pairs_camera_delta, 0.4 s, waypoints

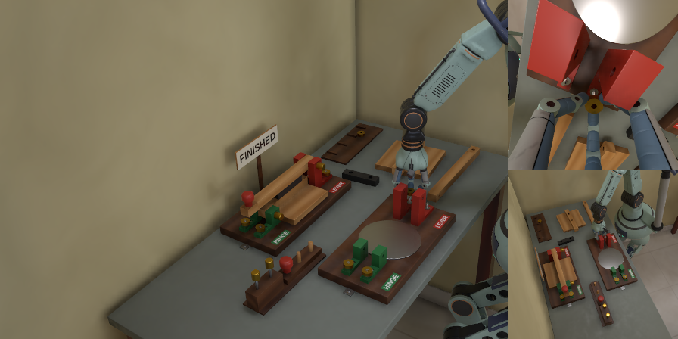R 459 62 1858, 10 85 52, -72 -30 62, 21, tips 0 -17 146, 16 10 146, -17 10 146. Base. Camera 1150, -9 -85 -52

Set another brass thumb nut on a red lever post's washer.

position x=-1 y=+4 z=-1 rotation rx=+0.3 ry=+0.6 rz=-0.1 grip=-15 thumb thumb_x=+0 thumb_y=+13 thumb_z=-6 index index_x=-15 index_y=-8 index_z=-8 middle middle_x=+17 middle_y=-10 middle_z=-9 | base forward=+0 left=+0 turn_left=+0.0
